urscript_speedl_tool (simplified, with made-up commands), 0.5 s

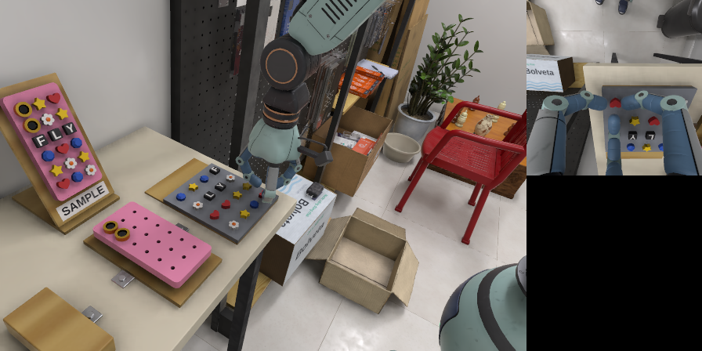R 69 437 531, 0 100 -1, -86 -1 -50, 23, tips 0 -19 132, 17 10 133, -17 10 133. Base. Camera 464, 9 60 79, 99 -15 0

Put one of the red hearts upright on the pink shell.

speedl(in_tool([0.002, 0.004, 0.021, 0.00, 0.00, 0.00]), a=5)
rq_move(231)
set_thumb([0.000, 0.009, 0.001])
set_index([-0.008, -0.004, 0.000])
set_middle([0.008, -0.004, 0.001])
set_base([0.000, 0.000, 0.000])
